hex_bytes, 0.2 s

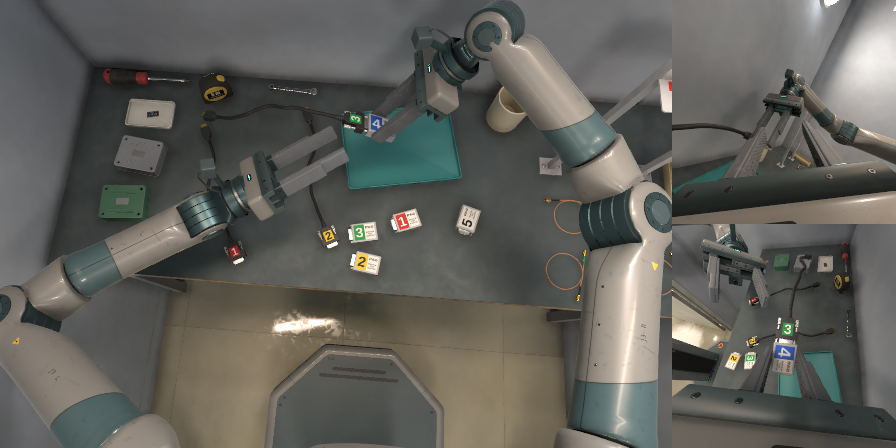R 83 776 392, -57 80 -17, 4 23 97, 41. L -3 718 324, 88 -19 43, 26 -56 -79, 66. Camera 1771, 0 97 25, 100 0 0

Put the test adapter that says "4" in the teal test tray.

7E18798467016A47B5FD08027FF7FC8008008007C1
